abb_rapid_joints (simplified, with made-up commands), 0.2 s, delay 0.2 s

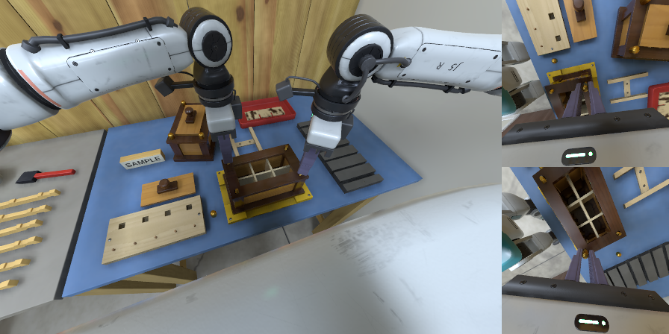R joints 98 63 -88 131 -81 94 -162, 335 -235 995, 0 0 -100, 78 -62 0, 17. L joints 96 2 -88 81 96 -93 163, 434 -57 995, 0 0 -100, 99 -10 0, 17. Torso joints 380. Base. Head -19 54. Camera 139 -24 1339, 56 -19 -81, -32 -95 0
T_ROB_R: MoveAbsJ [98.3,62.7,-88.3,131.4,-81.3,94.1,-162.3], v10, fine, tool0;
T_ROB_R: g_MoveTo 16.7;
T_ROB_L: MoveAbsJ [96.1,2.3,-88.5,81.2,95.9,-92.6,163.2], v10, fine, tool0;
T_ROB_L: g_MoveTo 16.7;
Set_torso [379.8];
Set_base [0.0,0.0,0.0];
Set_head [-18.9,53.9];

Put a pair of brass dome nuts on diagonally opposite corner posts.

T_ROB_R: MoveAbsJ [96.8,62.7,-89.1,131.6,-83.2,92.9,-162.3], v40, fine, tool0;
T_ROB_R: g_MoveTo 0.2;
T_ROB_L: MoveAbsJ [95.0,2.4,-89.1,81.5,95.0,-91.7,163.3], v30, fine, tool0;
T_ROB_L: g_MoveTo 0.0;
Set_base [-0.2,0.0,0.0];
